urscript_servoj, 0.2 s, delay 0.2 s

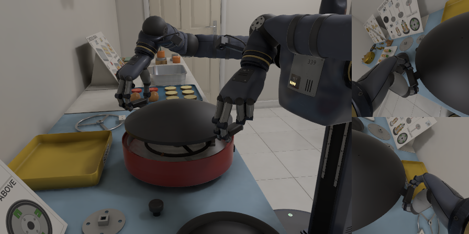R joints 93 31 -76 87 -104 72 -155, 626 -72 130, 0 0 -100, 85 52 0, 50, tips 16 14 124, 24 79 125, 6 79 125, -10 43 56, -22 41 51. L joints 114 47 -95 127 75 -102 106, 466 194 128, 0 0 -100, -86 -52 1, 50, tips 15 -13 124, 24 -79 126, 6 -79 125, -10 -42 56, -22 -42 51. Torso joints 563. Base. Camera 735 685 376, -26 -89 -36, -95 30 -4
servoj([1.6151, 0.5423, -1.3178, 1.5199, -1.8190, 1.2616, -2.6966]) # right
rq_move(122) # right
set_thumb([0.016, 0.014, 0.124]) # right
set_index([0.024, 0.079, 0.125]) # right
set_middle([0.006, 0.079, 0.125]) # right
set_ring([-0.010, 0.043, 0.056]) # right
set_little([-0.022, 0.041, 0.051]) # right
servoj([1.9817, 0.8180, -1.6620, 2.2122, 1.3077, -1.7828, 1.8559]) # left
rq_move(122) # left
set_thumb([0.015, -0.013, 0.124]) # left
set_index([0.024, -0.079, 0.126]) # left
set_middle([0.006, -0.079, 0.125]) # left
set_ring([-0.010, -0.042, 0.056]) # left
set_little([-0.022, -0.042, 0.051]) # left
set_torso([0.563])
set_base([0.000, 0.000, 0.0000])

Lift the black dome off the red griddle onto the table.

servoj([1.6036, 0.8172, -1.2888, 1.7959, -1.8044, 1.3045, -2.6113]) # right
rq_move(161) # right
set_thumb([0.017, 0.044, 0.117]) # right
set_index([0.022, 0.064, 0.122]) # right
set_middle([0.006, 0.064, 0.121]) # right
set_ring([-0.011, 0.043, 0.056]) # right
servoj([2.0439, 0.6217, -1.6796, 2.2390, 1.4012, -1.7615, 2.0095]) # left
rq_move(160) # left
set_thumb([0.017, -0.043, 0.117]) # left
set_index([0.023, -0.063, 0.123]) # left
set_middle([0.005, -0.063, 0.121]) # left
set_ring([-0.010, -0.042, 0.057]) # left
set_base([0.000, 0.000, -0.0003])
